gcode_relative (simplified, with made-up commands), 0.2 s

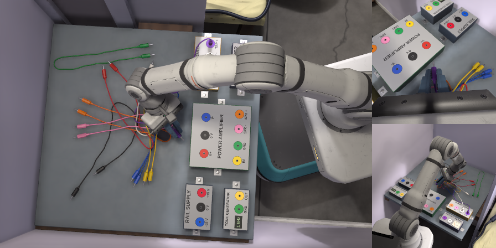R 559 -64 91, -23 58 -78, 87 49 11, 11. Base. Camera 551 51 1427, -2 -9 -100, -96 27 -1

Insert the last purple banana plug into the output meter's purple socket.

G91 G1 X-7.5 Y-16.3 Z38.3 A-0.6 B-7.6 C-8.4 S0.0
